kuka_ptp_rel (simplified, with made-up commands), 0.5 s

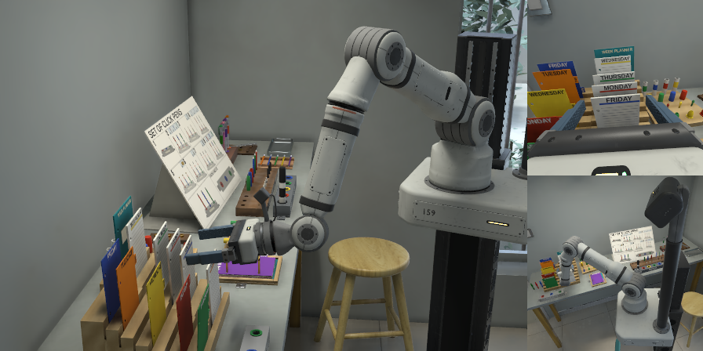R joints 20 56 101 56 -66 -19, 633 -389 951, 34 -93 -18, -94 -34 0, 110. Torso joints 554. Base. Camera 1723 303 1531, -85 -43 -32, -45 89 0

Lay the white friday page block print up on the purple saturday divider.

PTP_REL {A1 1.72, A2 1.79, A3 -3.30, A4 -1.19, A5 1.44, A6 -0.93}
